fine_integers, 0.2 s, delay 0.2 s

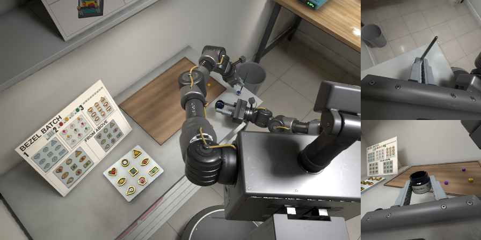R 539 141 89, 26 97 0, 97 -26 0, 42. L 676 32 101, 11 -64 -76, -99 -17 0, 5. Base. Camera -264 350 1267, 52 -2 -86, 4 -100 4
53893,14133,8858,-14009,-10760,-14001,4182,67624,3204,10073,19873,-16684,7230,533,0,0,0

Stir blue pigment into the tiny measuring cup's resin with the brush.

53937,13895,8835,-14002,-10742,-14013,3274,67519,3704,10032,19904,-16700,7210,0,7,3,0
